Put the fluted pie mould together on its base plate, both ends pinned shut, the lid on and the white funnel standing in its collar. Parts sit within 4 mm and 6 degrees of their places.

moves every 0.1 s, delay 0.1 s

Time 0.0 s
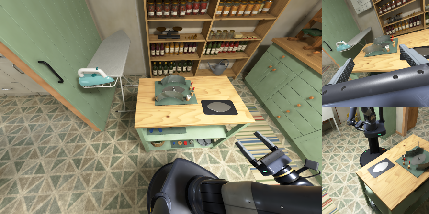C554 R592613291459507591591511540110e583531238

hold
B503498502
B510493508
B520486516
B531479524
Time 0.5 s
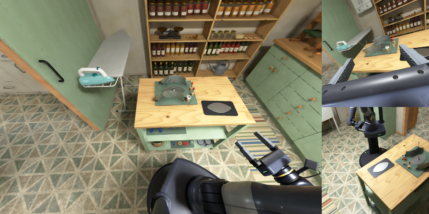C554 R593612291460507591591510540110e584531238

B540474531
B545470535
B550467539
B553466541
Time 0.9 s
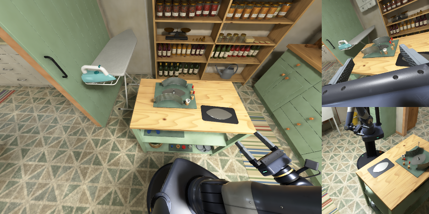C554 R592613291460507591591510540110e584531238

B553466541
B551467541
B547470537
B540474531
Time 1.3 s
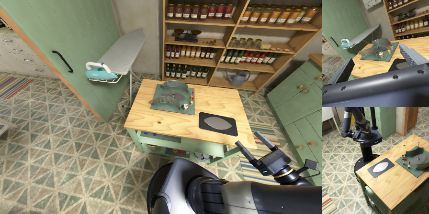C554 R592613291459507591591511540110e583531238

B532478525
B523484519
B513491511
hold
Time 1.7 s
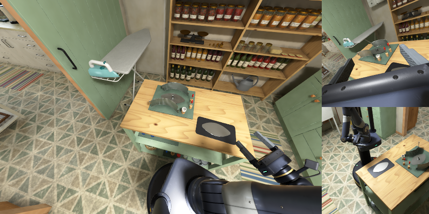C554 R592613291459507591591511540110e583531237

hold
hold
hold
R503504504497498500460
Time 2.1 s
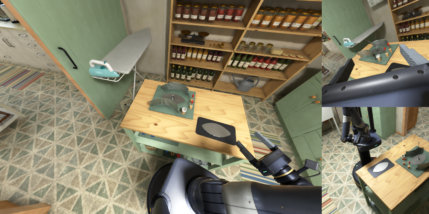C554 R592613291459507591591511540110e583531238

R506509509495495500460
R510514515492492499460
R512517520489490499460
R513520527488489498460
